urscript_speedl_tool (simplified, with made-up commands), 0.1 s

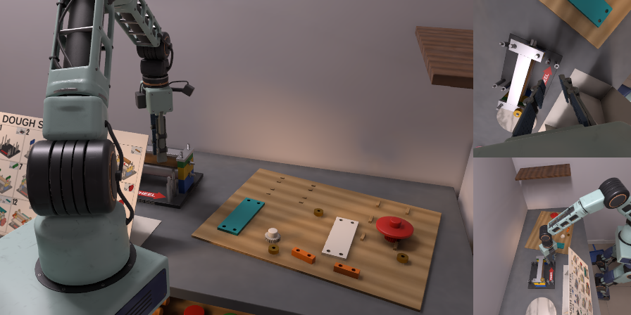R -192 544 1151, 0 100 1, 38 1 -92, 37. Base. Camera 1509, 1 44 90, 100 -2 0

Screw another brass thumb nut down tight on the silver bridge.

speedl(in_tool([0.092, 0.209, 0.031, -0.01, -0.02, -1.02]), a=5)
rq_move(182)
set_base([0.000, 0.000, 0.00])
